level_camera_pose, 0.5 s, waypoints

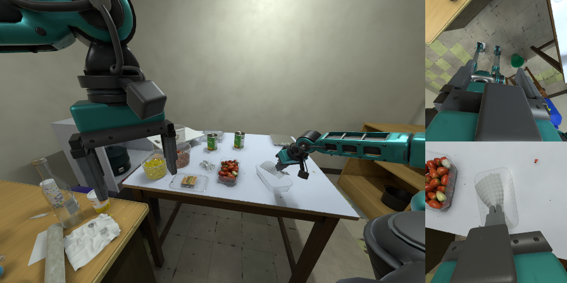R 303 370 539, -9 85 52, 99 0 17, 2. L -120 149 191, 0 100 0, 82 0 57, 94. Camera 481, 0 41 91, 100 0 0
R576593385491585552599500517002 L470537298500600500582500557094

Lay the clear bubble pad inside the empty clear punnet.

R576607387491585552599500517005
